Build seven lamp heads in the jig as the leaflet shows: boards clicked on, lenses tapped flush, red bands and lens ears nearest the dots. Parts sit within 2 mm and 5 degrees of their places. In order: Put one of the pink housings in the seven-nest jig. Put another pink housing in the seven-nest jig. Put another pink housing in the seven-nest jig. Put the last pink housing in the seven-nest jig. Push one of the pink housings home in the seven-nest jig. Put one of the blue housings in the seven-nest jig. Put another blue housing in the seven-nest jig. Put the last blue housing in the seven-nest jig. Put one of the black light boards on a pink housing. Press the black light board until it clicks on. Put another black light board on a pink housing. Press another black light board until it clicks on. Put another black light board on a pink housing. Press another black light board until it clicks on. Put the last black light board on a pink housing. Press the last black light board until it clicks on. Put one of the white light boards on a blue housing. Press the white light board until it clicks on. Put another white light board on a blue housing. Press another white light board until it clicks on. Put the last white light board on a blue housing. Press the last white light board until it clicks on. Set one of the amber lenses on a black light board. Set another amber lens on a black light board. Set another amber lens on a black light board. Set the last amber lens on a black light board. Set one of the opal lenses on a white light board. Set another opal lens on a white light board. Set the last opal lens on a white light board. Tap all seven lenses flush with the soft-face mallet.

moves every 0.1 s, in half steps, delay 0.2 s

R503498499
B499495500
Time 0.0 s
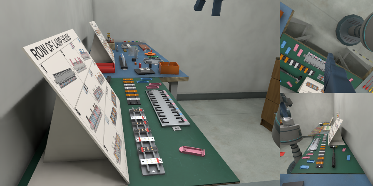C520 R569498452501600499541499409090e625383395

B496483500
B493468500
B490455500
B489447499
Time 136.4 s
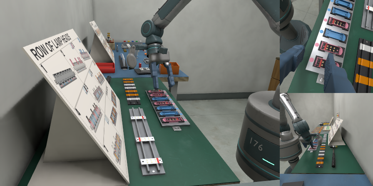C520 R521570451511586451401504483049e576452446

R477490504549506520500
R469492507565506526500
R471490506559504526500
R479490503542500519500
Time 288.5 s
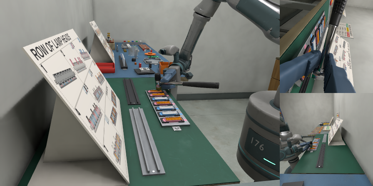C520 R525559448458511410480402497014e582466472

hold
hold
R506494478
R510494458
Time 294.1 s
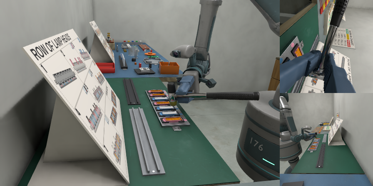C520 R533559395459511410480402497013e569460449

R496482499
R496442499
R500436497
hold
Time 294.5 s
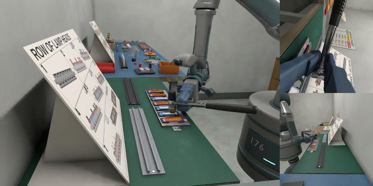C520 R532559396458511410480402497014e572456447

hold
hold
R501496520
R499496540
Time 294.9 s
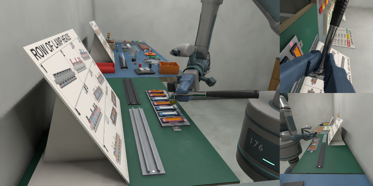C520 R532553395459511410479402497013e575453445

R497496551
R497504546
R497544527
R499580510
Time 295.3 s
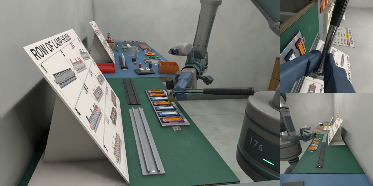C520 R532553403459511410479402497013e577454450

R501566499
R500526500
R494482497
R494442497
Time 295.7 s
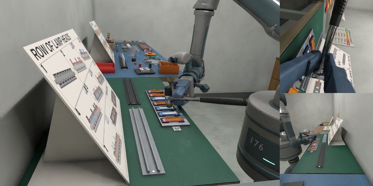C520 R532561406458507409486401498014e571463456

R500438497
R507466498
hold
hold
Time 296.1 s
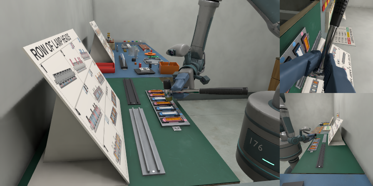C520 R531554406459512410479402496014e577454451

R499496516
R497496540
R491496573
R489496593
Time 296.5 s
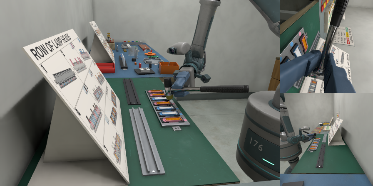C520 R531553407459511410479402497013e578454452

R490496583
R493504556
R497544524
R500580506
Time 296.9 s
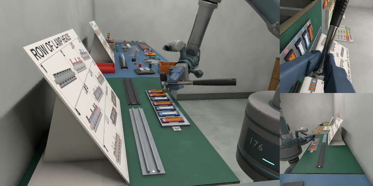C520 R529553423459511409479402497013e581457460

R501566499
R503526500
R496482499
R496442499
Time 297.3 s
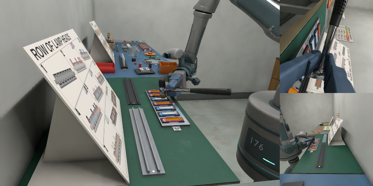C520 R529561426458508409485401499014e576466466

R500436497
hold
hold
hold
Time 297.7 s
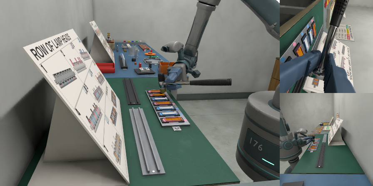C520 R528553426459512410479402497014e581457461

R501488501507488498500
R499484504517472496500
R493486510530450495500
R487492515538434497500
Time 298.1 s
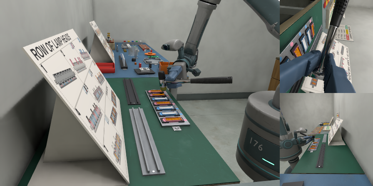C520 R528552427464514408479403493013e581456459

R483496523544426501500
R477498528543424507500
R464496534544424512500
R452496537542424518500
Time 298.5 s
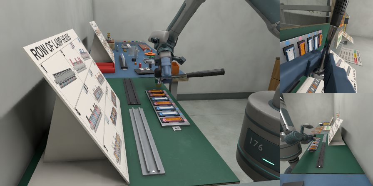C520 R525552431508541409489410459013e573457451

R436496539539426524500
R425498539537426527500
R414498539535426533500
R408498537530426535500
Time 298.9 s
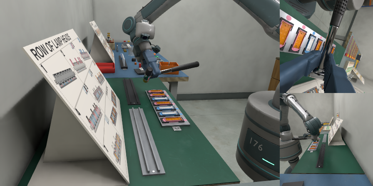C520 R516551438540564435524424440013e564462444

R411496533525428540500
R420496529520428541500
R434496525515428545500
R444496519511428547500
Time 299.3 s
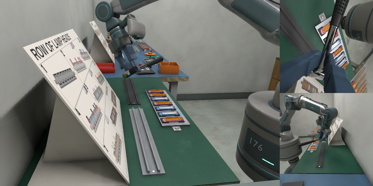C520 R497552446546585474569448451013e555470435

R456498515505436543500
R456506509502448535500
R439530500498466523500
R421554491499484512500
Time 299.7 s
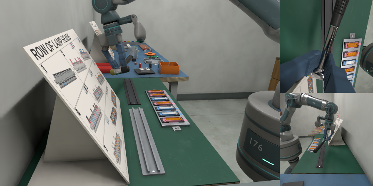C520 R485552451524597498597476490013e558463429

R430578488
R456582490
R484564496
R498540500
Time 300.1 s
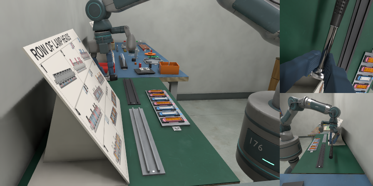C520 R469565449514599500599486505013e549476429

R504520500
R504512498
R502510498
R502512498
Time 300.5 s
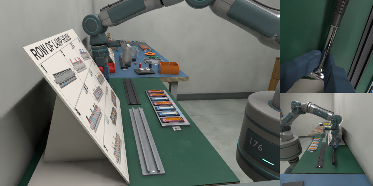C520 R468574449513599500599487505013e548479429

R502510500
R502504500
hold
hold
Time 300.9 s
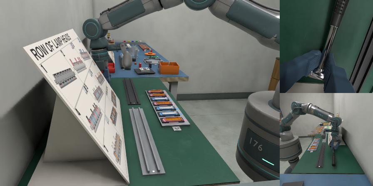C520 R468576449513599499599487505013e547480430

R502496500500500500500
hold
hold
hold
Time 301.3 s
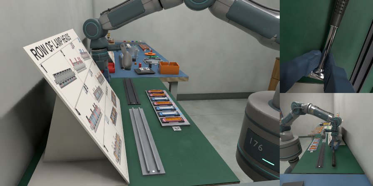C520 R468576449513599499599487505013e547480430

R504496498502500500513
hold
hold
hold
hold
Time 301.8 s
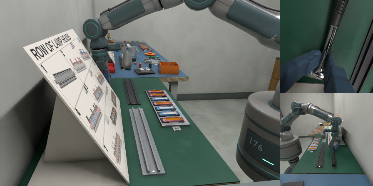C520 R468576449513599499599487505020e547480430

hold
R506494500
R506482500
R506464500500500500540
R520432502500500500540
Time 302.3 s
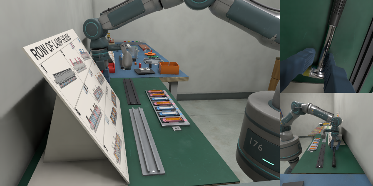C520 R468575449513599500599487505027e548479429

R540398504500498502540
R576370510500496504540
R608362513500496506527
R630378517500494508500
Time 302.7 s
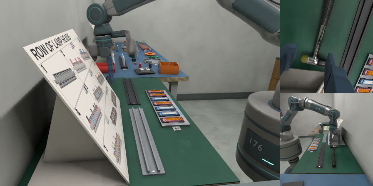C520 R476557450512599500599489507078e558464429

R639402517500494508500
R641438518500494506500
R641470519500494506500
R627492516500494504500
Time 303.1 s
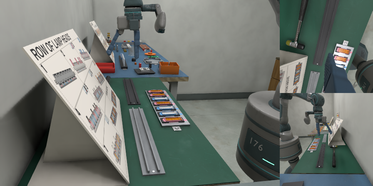C520 R500538454505600500599495510090e579444427

R607498514500496504500
R569498509500496502500
R538498505
R514498500
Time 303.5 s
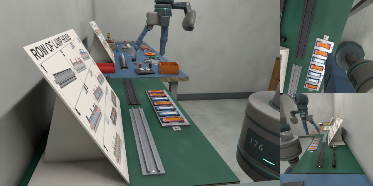C520 R525536457500600500599500514090e604430423

hold
hold
hold
R502498500
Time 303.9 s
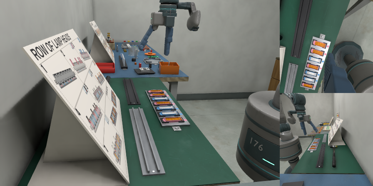C520 R526536457501600500599499515090e605430423

hold
hold
hold
hold
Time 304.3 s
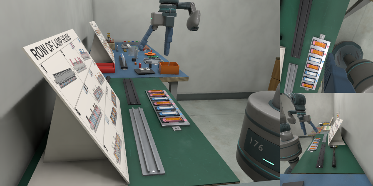C520 R526536458501600500599499515090e604430423

hold
hold
hold
hold
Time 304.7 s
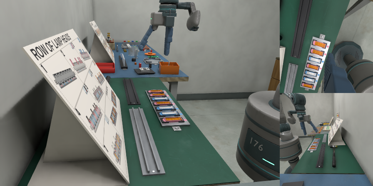C520 R526536458501600500599499515090e604430423

done
